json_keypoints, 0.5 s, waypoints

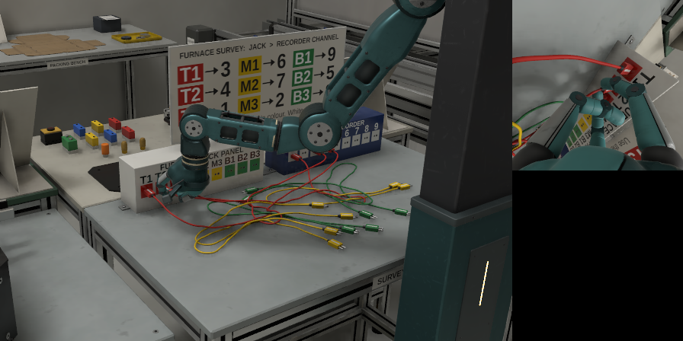R 461 345 55, 70 1 -72, 72 1 70, 22, tips 0 29 107, 12 7 153, -13 7 153. Base. Camera -836 1017 730, 76 -53 -39, -57 -82 3
{"arm": {"points": [377.9, 344.3, 141.0, 446.1, 345.2, 40.0, 476.5, 345.7, 69.4], "thumb": [0.0, 29.4, 106.5], "index": [12.4, 7.2, 152.8], "middle": [-12.7, 7.3, 152.7]}, "base": [0.0, 0.0, 0.000]}

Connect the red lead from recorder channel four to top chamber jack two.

{"arm": {"points": [388.5, 345.5, 141.5, 456.8, 346.4, 40.6, 487.1, 346.9, 69.9], "thumb": [0.0, 29.3, 106.4], "index": [12.0, 7.4, 152.8], "middle": [-12.2, 7.2, 152.5]}}
